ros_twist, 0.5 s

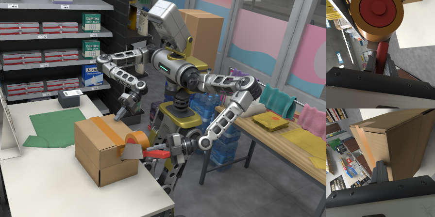R 404 81 217, 77 32 -56, -57 -7 -82, 0. L 438 467 283, 90 -36 -24, -4 47 -88, 22. Base. Camera 942 1235 956, -51 -73 -46, -85 52 12

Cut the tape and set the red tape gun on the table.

right_twist: {linear: {x: 0.000, y: 0.000, z: 0.000}, angular: {x: 0.00, y: 0.00, z: 0.00}}
right_gripper: {position: 0.000}
left_twist: {linear: {x: 0.007, y: -0.061, z: 0.051}, angular: {x: 0.41, y: 0.06, z: 0.01}}
left_gripper: {position: 0.000}
cmd_vel: {linear: {x: 0.000, y: 0.000}, angular: {z: 0.000}}
